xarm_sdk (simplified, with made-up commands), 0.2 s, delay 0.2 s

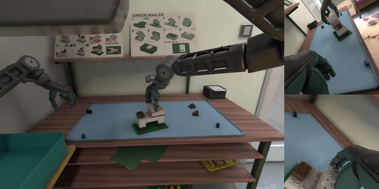R 367 -251 117, 0 0 -100, 96 29 0, 59, tips 15 11 125, 23 85 126, 6 84 125, -10 43 56. L 379 165 127, 0 0 -100, -30 95 0, 43, tips 15 -18 124, 24 -76 125, 7 -76 125, -10 -40 66. Base. Camera -257 -168 399, 94 -5 -34, -7 -100 -3
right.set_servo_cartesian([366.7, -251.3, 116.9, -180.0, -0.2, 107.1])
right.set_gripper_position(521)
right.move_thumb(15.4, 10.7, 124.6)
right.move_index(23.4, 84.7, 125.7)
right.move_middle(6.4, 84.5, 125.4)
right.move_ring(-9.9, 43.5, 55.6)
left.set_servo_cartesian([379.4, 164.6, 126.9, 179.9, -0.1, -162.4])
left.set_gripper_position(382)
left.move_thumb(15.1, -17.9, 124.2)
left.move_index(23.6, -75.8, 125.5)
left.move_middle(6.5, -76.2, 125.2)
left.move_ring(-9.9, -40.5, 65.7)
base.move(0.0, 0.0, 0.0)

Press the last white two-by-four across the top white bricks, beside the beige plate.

right.set_servo_cartesian([364.6, -251.8, 112.4, -180.0, -0.1, 107.2])
right.set_gripper_position(379)
right.move_thumb(18.2, 45.7, 116.6)
right.move_index(22.4, 67.7, 123.7)
right.move_middle(5.4, 67.5, 121.4)
right.move_ring(-9.9, 42.5, 56.6)
left.set_servo_cartesian([379.3, 164.4, 126.8, 179.9, -0.1, -162.4])
left.set_gripper_position(380)
left.move_thumb(15.0, -18.1, 124.2)
left.move_index(22.8, -75.9, 125.4)
left.move_ring(-9.9, -40.4, 65.8)
base.move(-0.1, 0.0, 0.0)
